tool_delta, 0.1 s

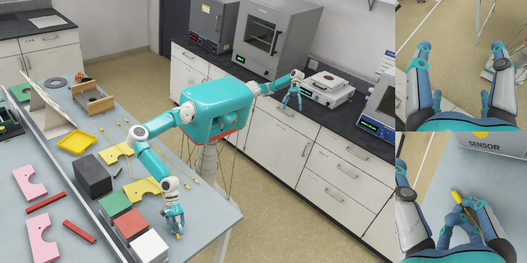R 7 1202 799, 22 73 -65, -24 69 69, 67, tips 0 -98 106, 10 0 124, 0 -17 79, -5 0 123. L 697 1025 1652, -18 62 -76, -91 -40 -11, 126, tips 0 73 123, 73 0 123, 0 -73 123, -73 0 123. Base. Camera 1214, 5 61 79, 100 -8 0

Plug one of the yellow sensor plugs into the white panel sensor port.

R501500500500500500501t500500500i496500499m500500500r508500496 L500500500 B500500500
